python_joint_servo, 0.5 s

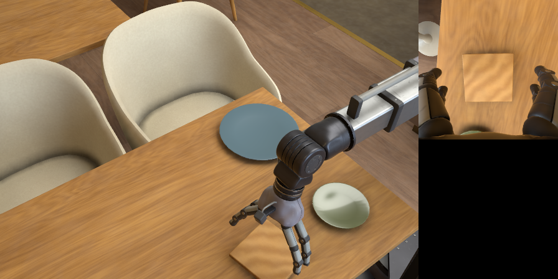R joints -89 101 99 4 -75 77, 49 745 71, -6 27 -96, 98 20 0, 126, tips 19 -87 138, 18 87 139, -18 87 139, -18 -87 139. Torso joints 728. Camera -328 1168 972, 57 -40 -72, -58 -82 0
arm.servo_j([-1.552, 0.101, 0.099, 0.064, -1.302, 1.342])
arm.gripper.move(0.126)
arm.move_thumb(0.019, -0.087, 0.138)
arm.move_index(0.018, 0.087, 0.139)
arm.move_middle(-0.018, 0.087, 0.139)
arm.move_ring(-0.018, -0.087, 0.139)
torso.move(0.728)

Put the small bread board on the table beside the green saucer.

arm.servo_j([-1.553, 0.101, 0.099, 0.063, -1.306, 1.343])
arm.move_thumb(0.019, -0.088, 0.137)
arm.move_index(0.018, 0.087, 0.138)
arm.move_ring(-0.018, -0.088, 0.138)
torso.move(0.735)
